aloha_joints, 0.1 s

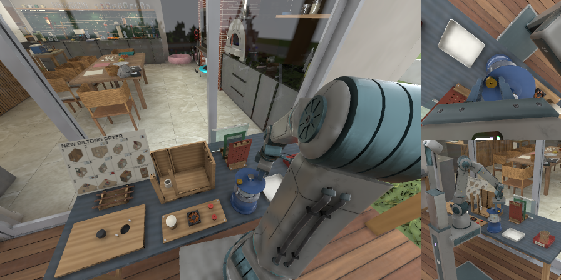R joints 70 5 42 132 -4 44 -73, 353 -162 218, 1 0 -100, -75 66 0, 35. Torso joints 498. Base. Camera 7 135 758, 75 -14 -65, -18 -98 0
[1.217, 0.087, 0.738, 2.302, -0.077, 0.773, -1.274, 0.32, 0.498, 0.000, 0.000, 0.000]

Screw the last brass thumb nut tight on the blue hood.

[1.215, 0.086, 0.739, 2.303, -0.077, 0.772, -1.270, 0.32, 0.498, 0.000, 0.000, 0.000]
